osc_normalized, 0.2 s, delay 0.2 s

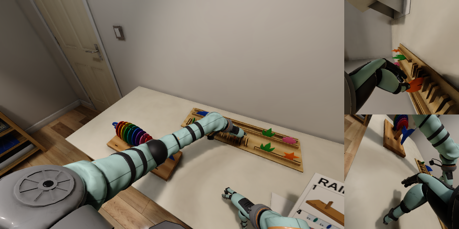R 320 -57 823, 0 0 -100, 64 77 0, 81, tips 13 -11 103, 18 88 105, 3 89 106. L 655 -1 843, 67 -7 -74, 5 100 -5, 11, tips 13 -28 105, 18 -51 105, 4 -51 105. Base. Head 30 37. Camera 124 43 1394, 62 40 -67, 50 -87 -5

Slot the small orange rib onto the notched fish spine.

[0.000, 0.000, 0.000, 0.000, 0.000, 0.000, -1.00, 0.000, 0.000, 0.000, 0.000, 0.000, 0.000, 0.000, 0.000, 0.000, 0.017, -0.003, -0.027, 0.000, 0.000, 0.000, 0.73, 0.000, 0.000, 0.000, 0.000, 0.000, 0.000, 0.000, 0.000, 0.000, 0.000, 0.000, 0.000, 0.000, 0.000]
